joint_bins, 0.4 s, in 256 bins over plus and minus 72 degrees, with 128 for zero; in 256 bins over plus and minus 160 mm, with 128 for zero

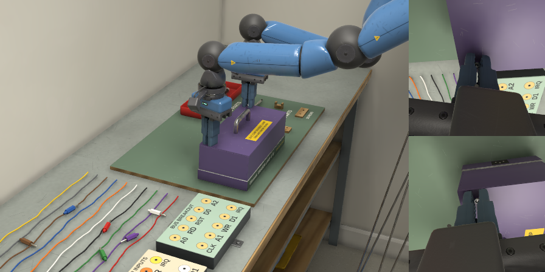R joints 4 11 96 0 -107 112, 501 -248 131, 0 -1 -100, -90 44 0, 8. L joints -23 46 39 0 -85 -112, 633 -17 130, 0 0 -100, -71 71 0, 8. Torso joints 819. Base. Camera 788 1435 873, -9 -89 -45, -100 8 2

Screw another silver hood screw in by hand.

128 128 127 128 128 212 0 128 128 128 128 128 44 0 128 128 128 128
